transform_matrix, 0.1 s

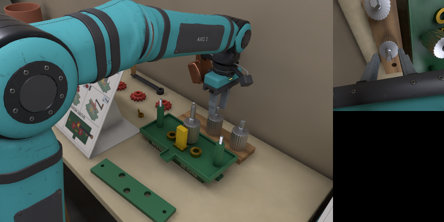R 652 146 113, 0 0 -100, -99 -12 0, 40. Base. Camera 88 -318 591, 51 64 -57, 80 -60 4
matrix: 0.121 -0.993 -0.003 0.652 -0.993 -0.121 0.003 0.146 -0.003 0.003 -1.000 0.113; gripper: 0.040
base: 0.000 0.000 0.000

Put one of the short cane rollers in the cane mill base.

matrix: 0.124 -0.992 -0.003 0.651 -0.992 -0.124 0.002 0.146 -0.002 0.003 -1.000 0.110
